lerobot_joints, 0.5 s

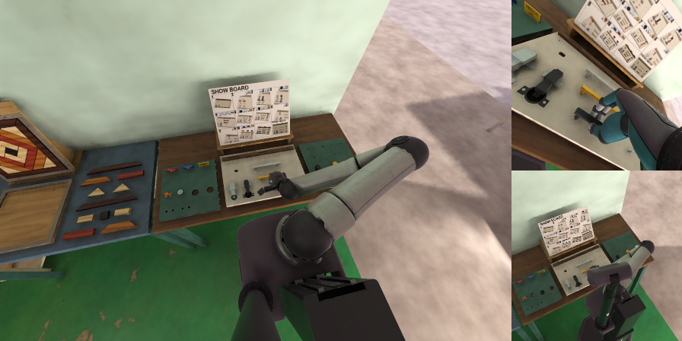R joints 67 81 42 140 10 -57 -72, 354 -22 941, 0 0 -100, 100 0 0, 8, tips 15 36 124, 23 59 125, 7 59 125, -10 43 56, -22 42 51. Torso joints 883. Base. Head -12 60. Camera 7 139 1752, 49 -10 -87, -20 -98 0
{"j1.pos": 66.5, "j2.pos": 81.0, "j3.pos": 42.4, "j4.pos": 140.4, "j5.pos": 10.4, "j6.pos": -57.3, "j7.pos": -72.3, "grip.pos": 8, "thumb_x.pos": 15.3, "thumb_y.pos": 35.8, "thumb_z.pos": 123.8, "index_x.pos": 23.2, "index_y.pos": 58.8, "index_z.pos": 125.1, "middle_x.pos": 6.6, "middle_y.pos": 59.0, "middle_z.pos": 125.0, "ring_x.pos": -10.3, "ring_y.pos": 42.9, "ring_z.pos": 56.0, "little_x.pos": -22.0, "little_y.pos": 41.9, "little_z.pos": 51.0, "t1.pos": 882.9, "forward.pos": 0.0, "left.pos": 0.0, "turn_left.pos": 0.0, "pan.pos": -11.5, "tilt.pos": 60.1}

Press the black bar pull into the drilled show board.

{"j1.pos": 66.3, "j2.pos": 82.0, "j3.pos": 41.6, "j4.pos": 139.6, "j5.pos": 9.3, "j6.pos": -57.4, "j7.pos": -72.1, "grip.pos": 0, "thumb_x.pos": 17.2, "thumb_y.pos": 50.1, "thumb_z.pos": 118.9, "index_x.pos": 21.9, "index_y.pos": 50.8, "index_z.pos": 122.2, "middle_x.pos": 6.3, "middle_y.pos": 52.0, "middle_z.pos": 121.8, "ring_x.pos": -10.7, "ring_y.pos": 42.3, "ring_z.pos": 55.8, "little_x.pos": -21.6, "little_y.pos": 41.8, "little_z.pos": 51.0, "t1.pos": 882.9, "forward.pos": 0.0, "left.pos": 0.0, "turn_left.pos": 0.0, "pan.pos": -11.5, "tilt.pos": 60.1}
